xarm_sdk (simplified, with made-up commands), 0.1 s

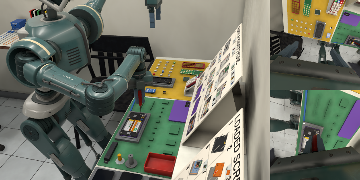R 374 -12 94, 0 0 -100, 88 48 0, 14. L 365 337 321, 0 0 -100, 0 -100 0, 110. Base. Camera 698 -992 759, -28 81 -51, 95 29 -7
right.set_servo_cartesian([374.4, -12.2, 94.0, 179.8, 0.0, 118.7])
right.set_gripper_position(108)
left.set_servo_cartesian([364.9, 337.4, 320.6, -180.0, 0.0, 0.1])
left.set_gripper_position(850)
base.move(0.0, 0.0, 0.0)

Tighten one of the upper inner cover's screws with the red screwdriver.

right.set_servo_cartesian([374.5, -12.2, 95.9, 180.2, -0.3, 101.7])
right.set_gripper_position(0)
left.set_servo_cartesian([364.9, 337.5, 320.3, -180.0, 0.0, 0.1])
base.move(-0.1, 0.0, 0.0)
